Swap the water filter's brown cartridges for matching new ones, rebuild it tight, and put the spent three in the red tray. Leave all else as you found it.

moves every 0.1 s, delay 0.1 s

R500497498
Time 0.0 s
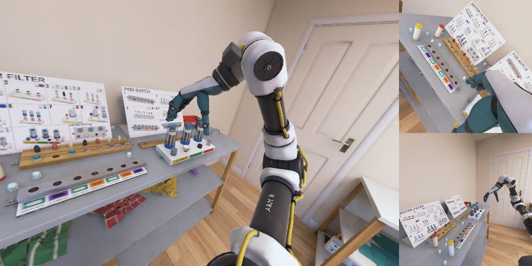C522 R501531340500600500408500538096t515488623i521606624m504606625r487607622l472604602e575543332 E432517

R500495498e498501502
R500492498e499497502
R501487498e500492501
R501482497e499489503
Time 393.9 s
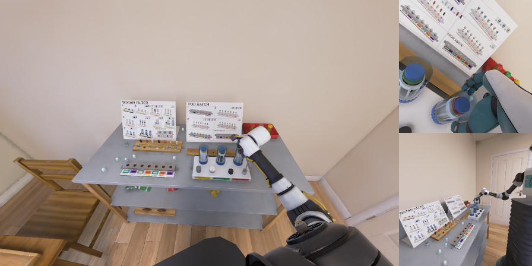C540 R562643384501600500485500599061t515509624i524584625m506585626r490540566l478540559e593610286 E478540

R500497500500453501500l500499501
R500497501500454501500
R500498501499455501500
R500498500499455501500
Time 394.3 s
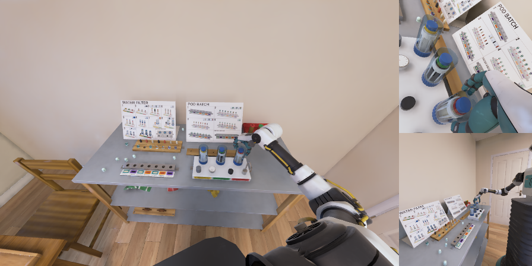C540 R562643384501600500428500569061t515509624i524584625m506585626r490540566l478539560e597602292 E478540

R499498500500453501500
R499498500501450500500
R499499499501449500500
R499499499500450500500
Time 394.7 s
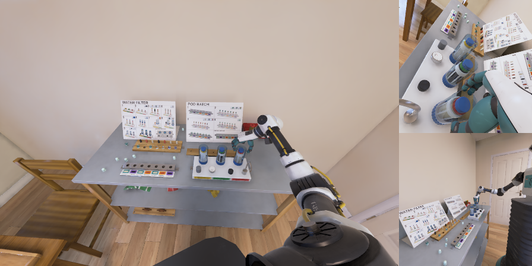C540 R562643384500600501401500512061t515509624i524584625m506584626r490540566l478539560e582601307 E478540

R498498498499459500500
R497497498499476499500
hold
R501498497500499499500
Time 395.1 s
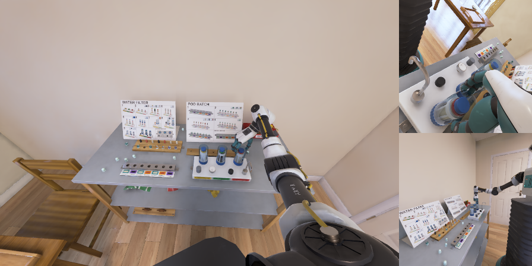C540 R562643384499600500406499466061t515509624i524584625m506584626r490540566l478539560e570596318 E478540

hold
hold
R499498498
hold
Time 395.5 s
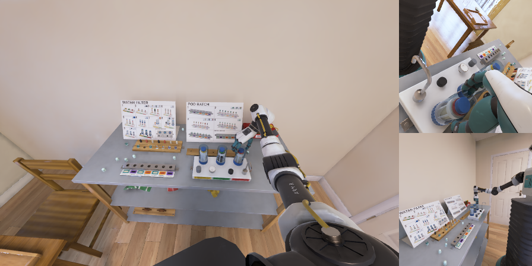C540 R562643384500600500406499466061t515509624i524584625m506584626r490540566l478539560e569596318 E478540

Rt500505500i500495500m500495500
hold
Rt500505500i500495500m500495500
R500498498501501500500t500499500i500495500m500494500
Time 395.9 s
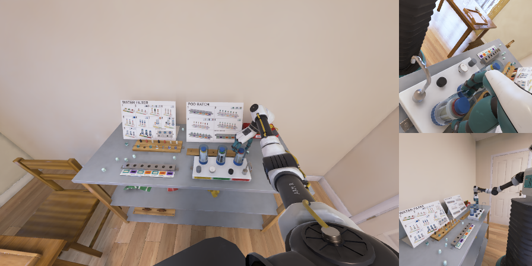C540 R562643384500600500406500466054t515512624i524580626m506580626r490540566l478539560e569596318 E478540

R500498498501510500500i500499500
R500498498500527499500t501512499i499495499m500495498r500500499l501500499
R501499498500542499500t502527495i498489498m500490496r500500497l501500497
R501498498500550500500t503537491i498482497m500483494
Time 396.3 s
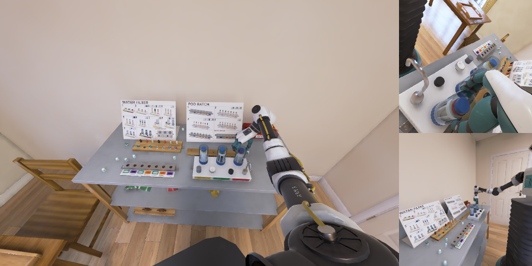C540 R562643384501600500401501488051t515513624i524579625m506578625r490540566l479539559e580601309 E478540

R501498498501552500500r500500497l501500497
R500498498501550500500t504535491i498479496m500480494r500500497l501501497
R499498498501547500500r500500497
R499498498500546501500r500500497l500500498
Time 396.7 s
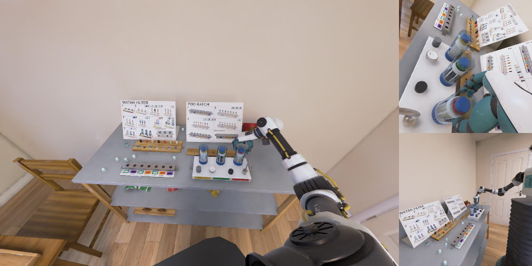C540 R562643384501600500415501552049t514515624i524579625m506578625r490540561l479539555e596602293 E478540

R499498498500546501500r500500497l500500498
R499498498501546500500
R498498498501550499500
R499498498500554499500r500501498l500501499
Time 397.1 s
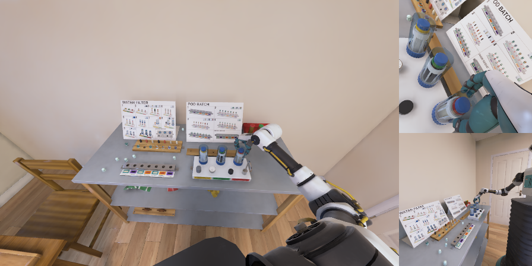C540 R562643384500600500461500592049t514515624i525579625m506578625r491540558l479540553e595608285 E478540

R499498499500557500500
R499498499501558500500
R498498498500558499500r499501499l500501499
R498498498500558499500
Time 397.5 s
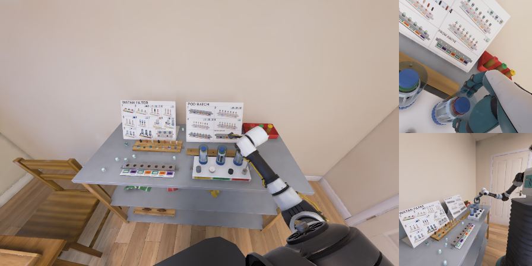C540 R562643384499600500535500593049t515514624i525578625m506578625r491540557l479541552e571623288 E478540

R498498498499557499500
R498498498500557499500m499481495r500502499
R498498499499557499500
R498498498500555499500
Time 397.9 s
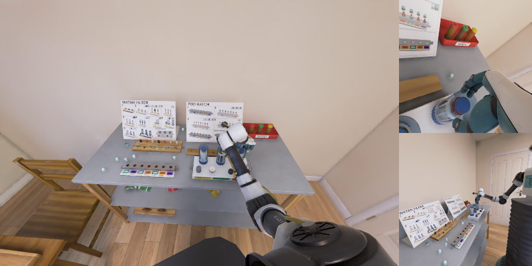C540 R562644384499600500591501542049t515514624i525578625m506578625r490542556l478541551e549622300 E478540

R498498498500538499500
hold
hold
R499497498500501500500
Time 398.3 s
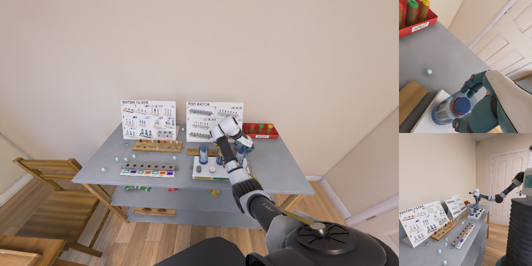C540 R563644384500600500600500501049t515514624i524578625m505578625r490543556l478541551e544618306 E478540

hold
hold
Rt502520496i499489498m500489497
R498498499500499500500t500502500i500499500m500499500
Rt500498500i500502500m500502500
